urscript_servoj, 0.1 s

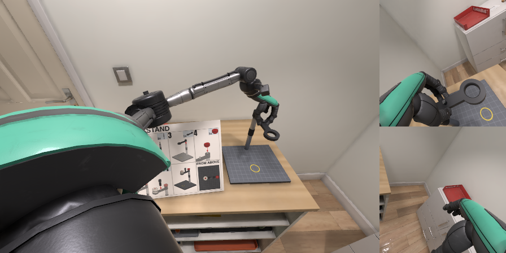R joints 31 94 -1 132 87 -80 43, 385 -300 388, 0 0 -100, 100 0 0, 96, tips 15 -12 123, 21 106 124, 4 106 125, -13 107 122, -28 104 102. L joints 68 52 -56 79 83 -64 -9, 600 260 234, -4 -9 -99, -87 50 -1, 17, tips 14 -28 124, 24 -59 125, 6 -60 125, -10 -43 55, -22 -41 51. Torso joints 322. Base. Head 52 36. Camera 77 68 592, 47 63 -61, 78 -62 -4
servoj([0.5456, 1.6436, -0.0191, 2.3095, 1.5097, -1.3961, 0.7498]) # right
rq_move(0) # right
set_thumb([0.015, -0.012, 0.123]) # right
set_index([0.021, 0.106, 0.124]) # right
set_middle([0.004, 0.106, 0.125]) # right
set_ring([-0.013, 0.107, 0.122]) # right
set_little([-0.028, 0.104, 0.102]) # right
servoj([1.1860, 0.9002, -0.9717, 1.3797, 1.4551, -1.1202, -0.1490]) # left
rq_move(210) # left
set_thumb([0.014, -0.028, 0.124]) # left
set_index([0.024, -0.059, 0.125]) # left
set_middle([0.006, -0.060, 0.125]) # left
set_ring([-0.010, -0.043, 0.055]) # left
set_little([-0.022, -0.041, 0.051]) # left
set_torso([0.322])
set_base([0.000, 0.000, 0.0000])
set_head([0.9008, 0.6277])

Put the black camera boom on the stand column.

servoj([0.5159, 1.6438, 0.0103, 2.3082, 1.5096, -1.3961, 0.7505]) # right
servoj([1.1881, 0.9006, -0.9704, 1.3767, 1.4578, -1.1259, -0.1519]) # left
rq_move(215) # left
set_thumb([0.014, -0.027, 0.124]) # left
set_index([0.024, -0.060, 0.125]) # left
set_middle([0.006, -0.061, 0.125]) # left
set_ring([-0.010, -0.044, 0.055]) # left
set_little([-0.021, -0.041, 0.051]) # left
set_base([0.000, 0.000, -0.0001])
